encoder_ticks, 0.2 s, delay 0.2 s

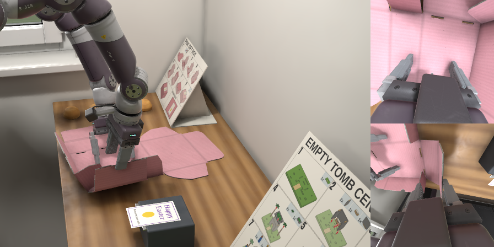R joints 3 44 22 90 17 38 -27, 430 -165 977, -19 19 -96, 15 -96 -22, 53. L joints -11 56 42 62 60 29 -134, 466 12 869, 0 -43 -90, -100 -1 0, 94. Torso joints 852. Base. Camera 173 -1297 1673, 32 83 -46, 93 -36 1
2078,2546,2297,3069,2247,2475,1736,53,1920,2680,2520,2753,2731,2379,525,94,852,0,0,2048

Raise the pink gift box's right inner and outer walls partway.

1923,2501,2299,3118,2129,2394,2006,44,1918,2696,2521,2739,2738,2378,518,94,851,0,0,2048
